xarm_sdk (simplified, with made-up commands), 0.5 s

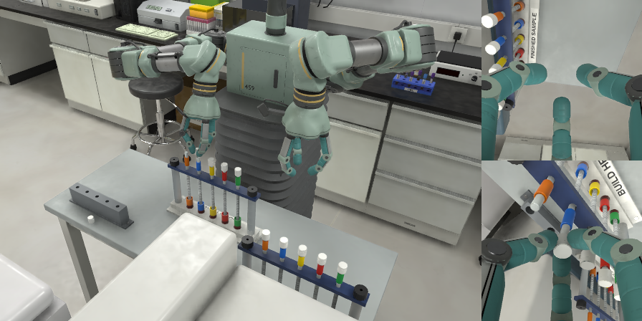R 462 3 242, 29 3 -96, -33 94 -7, 11, tips 0 -13 146, 13 7 146, -12 7 146. L 519 316 339, 0 0 -100, -78 -62 0, 32, tips 0 24 147, 21 -12 147, -21 -12 147. Base. Camera 1181 557 831, -71 -42 -57, -51 86 1
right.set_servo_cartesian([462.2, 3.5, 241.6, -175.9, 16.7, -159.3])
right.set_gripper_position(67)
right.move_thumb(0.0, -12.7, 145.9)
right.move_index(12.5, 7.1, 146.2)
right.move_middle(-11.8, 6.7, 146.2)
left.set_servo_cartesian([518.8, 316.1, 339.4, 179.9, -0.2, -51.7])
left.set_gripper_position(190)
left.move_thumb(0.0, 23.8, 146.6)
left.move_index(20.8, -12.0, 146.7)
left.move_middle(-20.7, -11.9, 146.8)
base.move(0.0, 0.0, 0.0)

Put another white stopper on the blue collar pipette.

right.set_servo_cartesian([467.3, 3.3, 235.1, -176.2, 13.9, -159.3])
right.set_gripper_position(0)
right.move_thumb(0.0, -2.6, 140.4)
right.move_index(-0.3, -0.4, 139.0)
right.move_middle(1.6, -0.8, 138.2)
left.set_servo_cartesian([518.7, 316.1, 339.4, 180.0, -0.2, -51.7])
left.set_gripper_position(188)
left.move_thumb(0.0, 23.9, 146.6)
left.move_index(20.3, -11.7, 146.7)
left.move_middle(-21.1, -11.4, 146.8)
